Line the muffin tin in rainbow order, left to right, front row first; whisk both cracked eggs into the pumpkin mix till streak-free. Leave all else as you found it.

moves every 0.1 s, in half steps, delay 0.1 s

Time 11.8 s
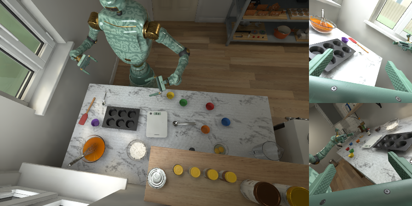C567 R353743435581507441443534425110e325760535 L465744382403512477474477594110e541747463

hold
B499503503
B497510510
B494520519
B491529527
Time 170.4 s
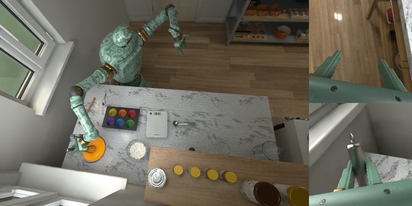C567 R334756272421540453454513588022e352707360 L543756473543587478454500411078e514719558

hold
hold
R500498500
hold
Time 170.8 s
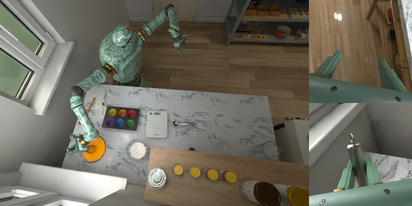C567 R334756272421541453454513588022e352707360 L543756473543587478454500411078e514719558

hold
hold
R500500502
R500502502
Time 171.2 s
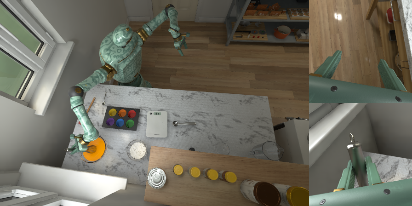C567 R334756271421541453454513588022e352707360 L543756473543587478454500411078e514719558

hold
R498504500
R498498500
hold
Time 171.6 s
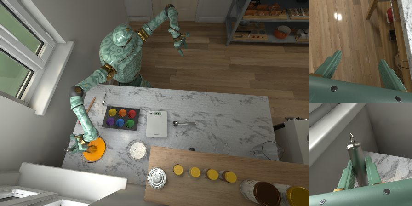C567 R334757272422541453454513588022e352707360 L543756473543587478454500411078e514719558

hold
hold
hold
hold
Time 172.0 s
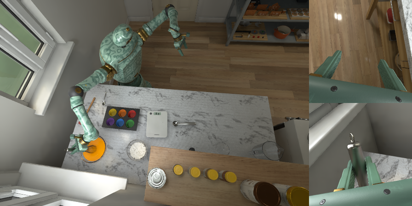C567 R334757272421541453454513588022e352707360 L543756473543587478454500411078e514719558

R510498485
R517498478
R518500518
R509498567
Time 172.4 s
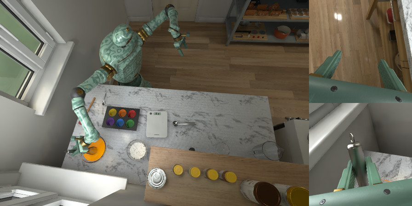C567 R337757270421541453454513588022e354708359 L543756473543587478454500411078e514719558

R483496571
R464498535500502500500
R466502472
R480502428
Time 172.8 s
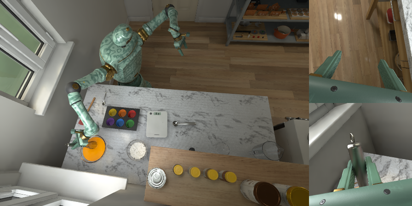C567 R332756277421541454455513588022e349704363 L543756473543587478454500411078e514719558

R505500413
R527498426
R537498473
R531498522
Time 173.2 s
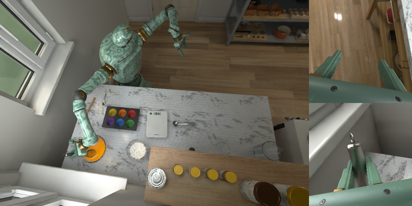C567 R336757263421540454455512588022e357713355 L543756473543587478454500411078e514719558

R507496566
R477496588
R455498571
R448498535
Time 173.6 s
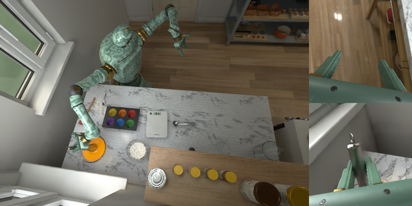C567 R333756278422540453454513588022e348704364 L543756473543587478454500411078e514719558

R471500480
R504500439
R539500426
R560500438
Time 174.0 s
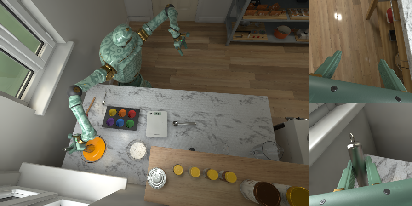C567 R333757269421541454455513588022e352710358 L543756473543587478454500411078e514719558

R555498477
R533498518
R489496552
R448496567
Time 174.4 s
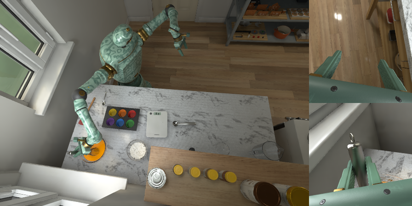C567 R339756270421540453454513588022e354709358 L543756473543587478454500411078e514719558

R426500552
R428500522
R467500480
R512500456
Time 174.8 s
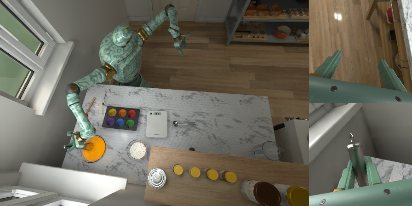C567 R327756275421541453455513588022e346707363 L543756473543587478454500411078e514719558

R560498452e561516460
R586498464
R578498496
R540500525
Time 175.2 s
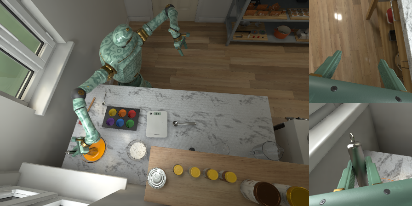C567 R341757268421540454455513588022e358709356 L543756473543587478454500411078e514719558

R481498539
R434500537
R411500516
R416500493
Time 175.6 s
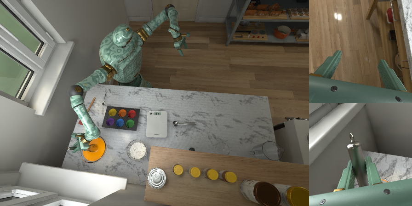C567 R331756274422541453454513588022e349706362 L543756473543587478454500411078e514719558

R460498473
R514498466
R564498479
R591498502
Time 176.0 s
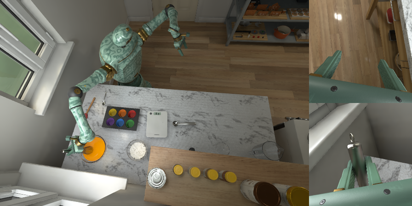C567 R331757269421540454455513588022e352709358 L543756473543587478454500411078e514719558

R578496528
R544498541
R486498532
R439500512
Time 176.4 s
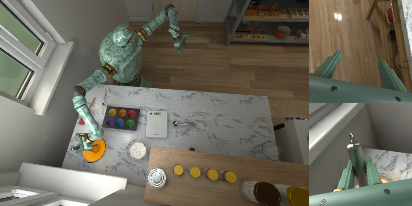C567 R341756275421540453454513588022e355705360 L543756473543587478454500411078e514719558

R415502483
R420500458
R461498453
R507498465
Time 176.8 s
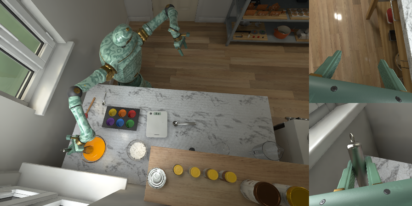C567 R327757268421541454455513588022e350710359 L543756473543587478454500411078e514719558

R552498499
R577498534
R568498560
R537498564
